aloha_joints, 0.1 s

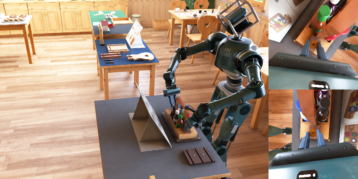R joints 79 -2 -98 54 -71 60 -56, 501 133 943, -12 46 -88, 97 25 -1, 24. L joints 84 67 -109 78 -58 52 -70, 499 385 929, 20 -43 -88, -91 -41 -1, 25. Torso joints 483. Base. Camera 1097 1603 1904, -18 -86 -47, -98 20 1
[1.465, 1.171, -1.904, 1.369, -1.017, 0.903, -1.223, 0.23, 1.371, -0.038, -1.707, 0.941, -1.244, 1.042, -0.972, 0.22, 0.483, 0.000, 0.000, 0.000]

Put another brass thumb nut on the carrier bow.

[1.465, 1.170, -1.906, 1.369, -1.018, 0.899, -1.217, 0.00, 1.366, -0.038, -1.708, 0.938, -1.245, 1.039, -0.976, 0.00, 0.483, 0.000, 0.000, 0.001]
